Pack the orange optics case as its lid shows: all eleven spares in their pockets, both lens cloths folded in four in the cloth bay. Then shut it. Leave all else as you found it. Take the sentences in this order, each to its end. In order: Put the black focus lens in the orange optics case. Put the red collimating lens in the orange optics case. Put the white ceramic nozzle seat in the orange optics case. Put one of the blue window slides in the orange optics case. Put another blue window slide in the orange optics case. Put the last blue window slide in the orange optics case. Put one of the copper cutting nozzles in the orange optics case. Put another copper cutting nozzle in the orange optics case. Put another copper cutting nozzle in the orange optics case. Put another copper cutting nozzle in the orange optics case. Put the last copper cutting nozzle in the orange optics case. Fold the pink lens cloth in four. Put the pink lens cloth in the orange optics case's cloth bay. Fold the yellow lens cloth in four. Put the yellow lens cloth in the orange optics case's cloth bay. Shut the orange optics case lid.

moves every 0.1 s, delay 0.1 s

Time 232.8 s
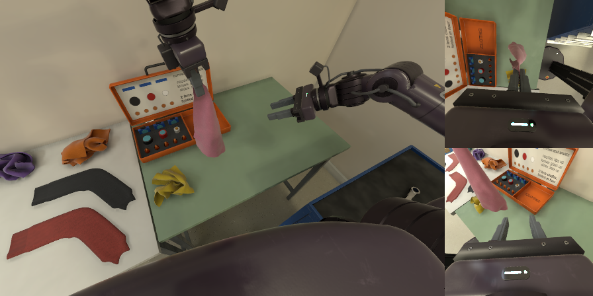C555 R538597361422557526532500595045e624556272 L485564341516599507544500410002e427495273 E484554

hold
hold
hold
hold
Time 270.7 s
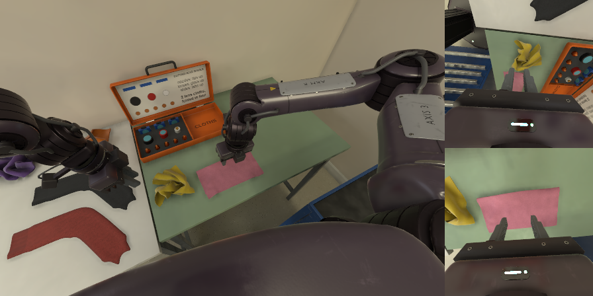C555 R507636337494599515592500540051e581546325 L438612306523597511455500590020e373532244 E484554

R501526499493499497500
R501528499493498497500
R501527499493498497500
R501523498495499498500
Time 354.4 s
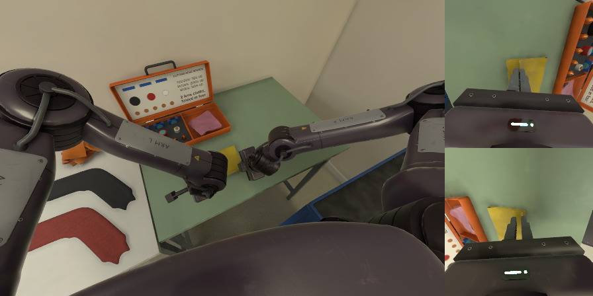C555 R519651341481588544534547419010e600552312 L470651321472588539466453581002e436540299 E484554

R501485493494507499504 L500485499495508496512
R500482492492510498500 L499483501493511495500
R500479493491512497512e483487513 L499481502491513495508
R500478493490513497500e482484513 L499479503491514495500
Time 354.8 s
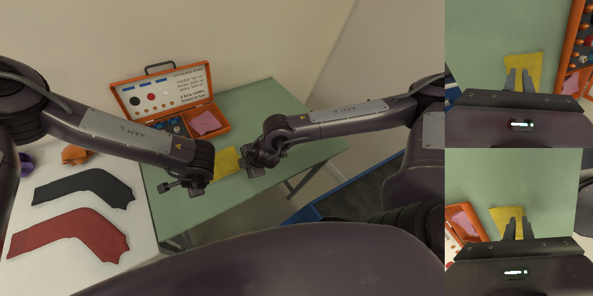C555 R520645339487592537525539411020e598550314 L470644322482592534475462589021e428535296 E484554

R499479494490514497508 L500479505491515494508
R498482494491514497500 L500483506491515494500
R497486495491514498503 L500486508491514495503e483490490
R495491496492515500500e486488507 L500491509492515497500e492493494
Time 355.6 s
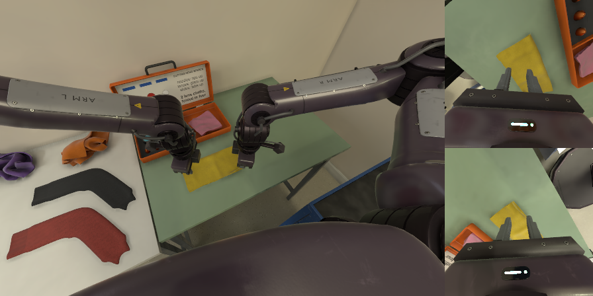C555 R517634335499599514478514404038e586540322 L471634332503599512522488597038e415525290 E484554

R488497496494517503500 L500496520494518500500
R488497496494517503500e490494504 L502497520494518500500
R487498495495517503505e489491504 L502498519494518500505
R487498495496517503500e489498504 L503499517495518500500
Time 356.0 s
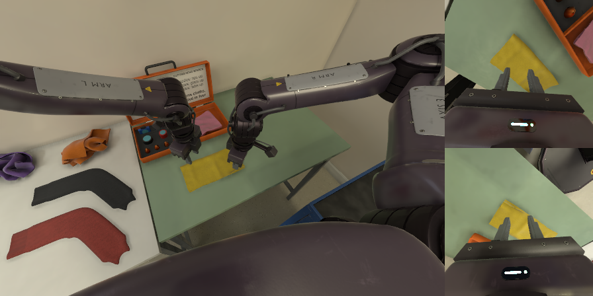C555 R512633333498600507455505411043e583539323 L472633340505600502545496589043e421525291 E484554

R487499495497518502500e490503505 L505499515496517500500
R486501496498518501500e487505506 L507500514498517500500
R484503497499517501500e485504506 L508503514500517500500
R482505497500516501500 L509505513501517500500e520515507
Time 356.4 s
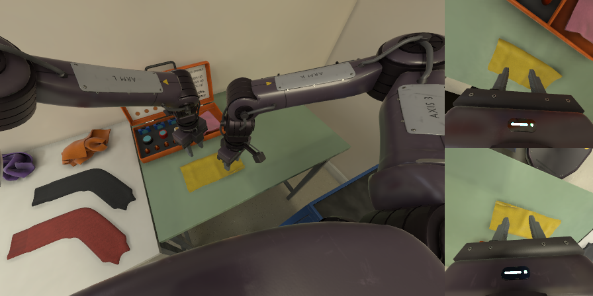C555 R506634332496600503432500426043e578539325 L474633347504600496567500574043e431526294 E484554

R482505498501515500503 L509506512501515500500e518519508
R489503498500509500500 L506504507500509500500e508519506
R496501499500503500500 Le498522505
Le492521503
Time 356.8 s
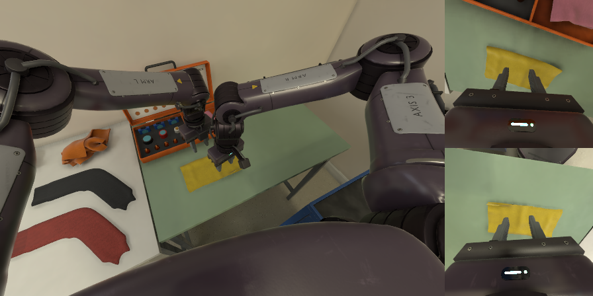C555 R500636332497600504420500440046e571541327 L478635352503600495580500560043e436534297 E484554

R500499498 Le494522503
Le495523503
L499500498e496521502
R495503499500504500500 L502503501500504500503e506515502
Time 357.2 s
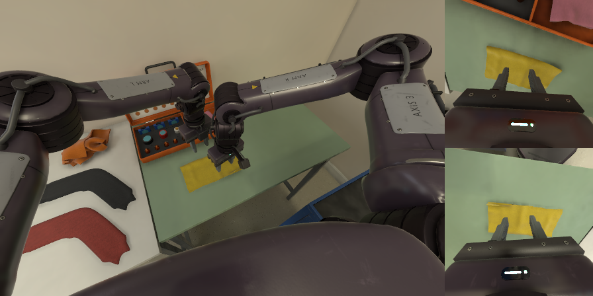C555 R501636332497600504420500439046e571541327 L478636352503600495580500561043e433541298 E484554

R486506499500511500500 L508507507500511500500
R483507498500513500500 L511508509500514500500
R486506499500511500500 L509506507501511500500
R491504499500507500500 L505503503501506500500
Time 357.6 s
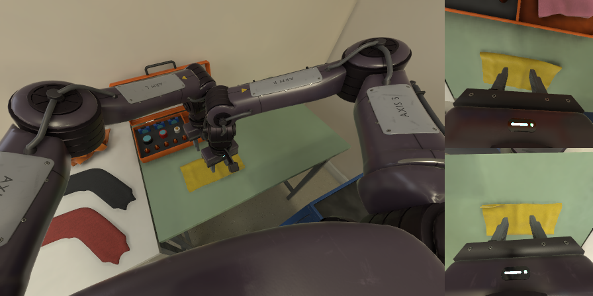C555 R495639332497600504411500453046e565544329 L481639355502600495589500546046e441546299 E484554

L501501500500503500500
L499499499
hold
hold
hold
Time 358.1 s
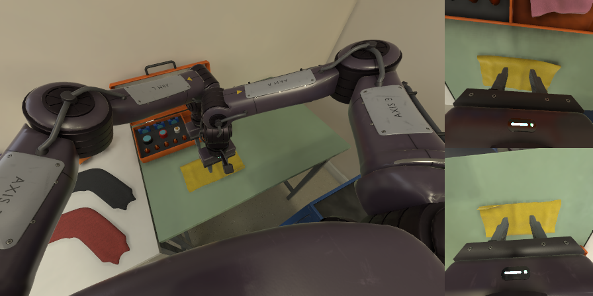C555 R494639332497600504410500455046e564544329 L482639356502600495590500544046e443546299 E484554

hold
L499499497
hold
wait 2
R499506499 L499506497
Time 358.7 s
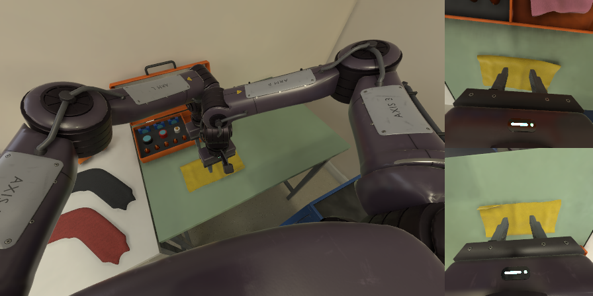C555 R494639332497600504410500455046e564544329 L482639356502600495590500544046e442546299 E484554

R499514499 L500514496
R500522499 L501523495e504522499
R500527499 L501527494e503528498
R500526498 L501525494e505527498
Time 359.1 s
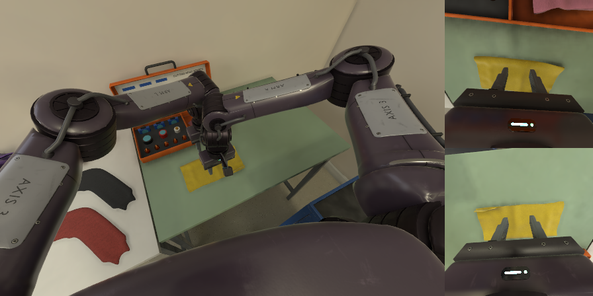C555 R494645332497600504410500455046e563547329 L483645355502600495590500544046e443550299 E484554

R499521499 L500521496e507522497
R500516499 L500517496e507517497
R499511499 L500512497e506512497
R499509499 L500510497e506511497
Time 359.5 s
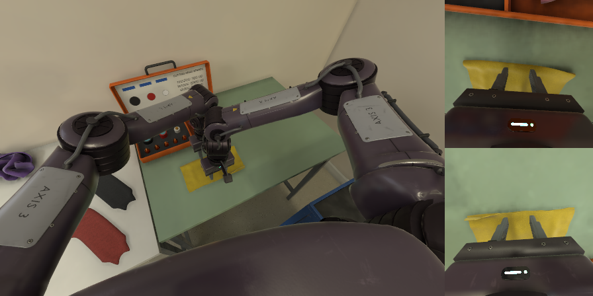C555 R494655332498600504410500455046e561553329 L483655354502600495590500544046e444560298 E484554

R499508499 L500507497e506509498
R499504499 L499504497
R500501499
hold
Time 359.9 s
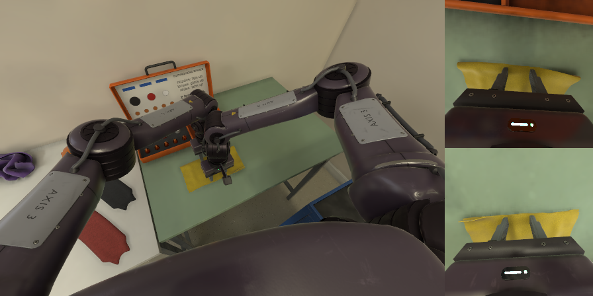C555 R494658332498600504410500455046e560554330 L483659353502600495590500544046e445563298 E484554

hold
R500501499500500500490 L499501498500500500490
R500501499500500500490 L499501498500500500490
R500501499500500500490 L499501498500500500490
hold
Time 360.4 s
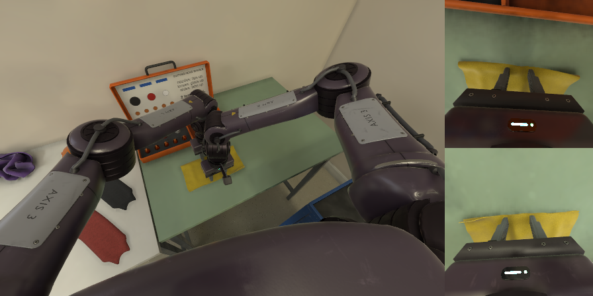C555 R494658332497600504411500455039e560555330 L483659354502600495590500544036e445563298 E484554

hold
hold
R500501499501500500493 L498501498500500500493
hold
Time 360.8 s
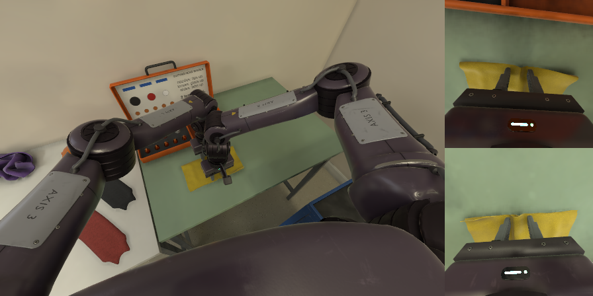C555 R494658332497600504411500455036e560555330 L483659354502600495590500544030e445563298 E484554

hold
hold
hold
hold
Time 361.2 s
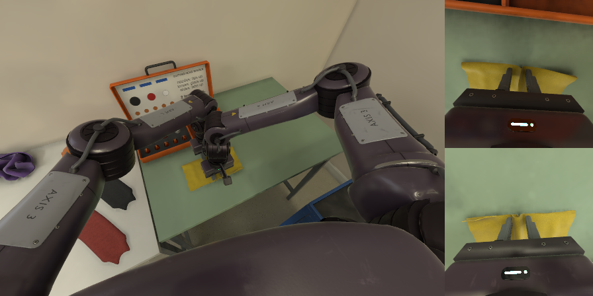C555 R493658332497600505411500455029e560555330 L483659354502600495590500544029e445563298 E484554

R500501499500500500490 L499501498500500500490
R500501499500500500490 L499500498500500500490
L499500498500500500490
hold
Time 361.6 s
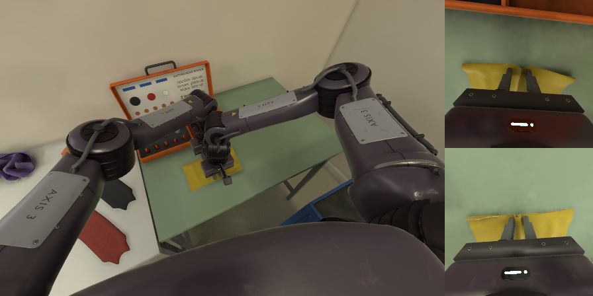C555 R493658332497600505411500455019e560555330 L483659354502600495590500544027e445563298 E484554

hold
hold
R500501499500500500492 L499500498500500500492
hold
hold
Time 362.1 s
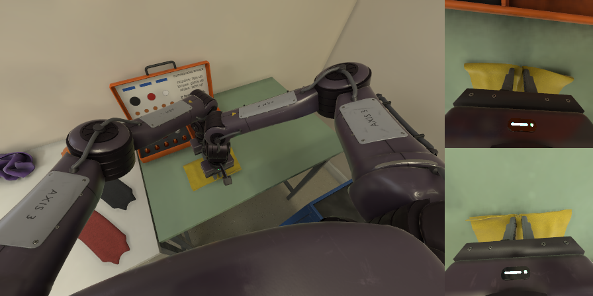C555 R493658332497600505411500455012e561555330 L483659354502600495590500544019e445563298 E484554

hold
hold
hold
R500501499500500499494 L499501498500500500494
R500501499500500499494 L499501498500500500494
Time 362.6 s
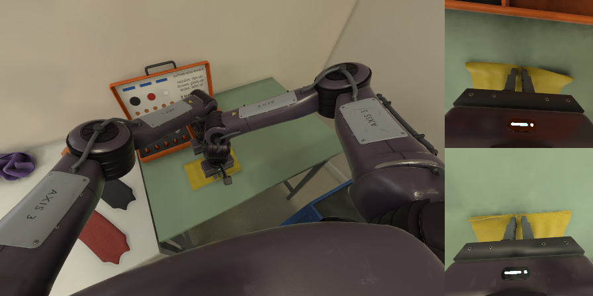C555 R493658332497600505411499455012e561555330 L483659354502600495590500544012e445563298 E484554

R500501499500500500494
R500501499500500500495
R501501499500500500495
R501501499500500500495
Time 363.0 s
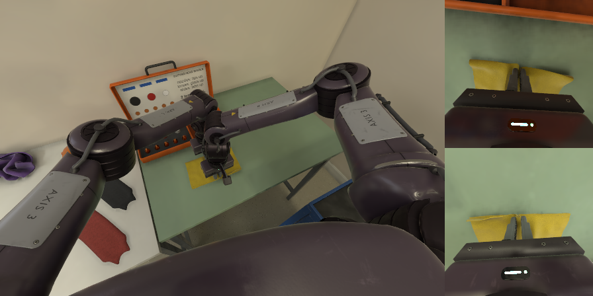C555 R493658332497600505411500455010e560555330 L483659354502600495590500544005e445563298 E484554

hold
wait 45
R501499499 L499498498
R501496499 L499495499
R500491499 L499491499
